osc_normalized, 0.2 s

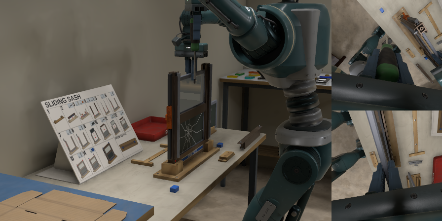R 366 -13 328, 0 -2 -100, 100 1 0, 9. L 267 180 486, 0 0 -100, 59 -81 0, 29. Base. Camera -308 1478 558, 45 -87 -21, -89 -46 0

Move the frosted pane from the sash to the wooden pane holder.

[0.000, 0.000, 0.228, 0.000, 0.000, 0.000, 1.00, 0.000, 0.000, 0.000, 0.000, 0.000, 0.000, 0.99, 0.000, 0.000, 0.000]
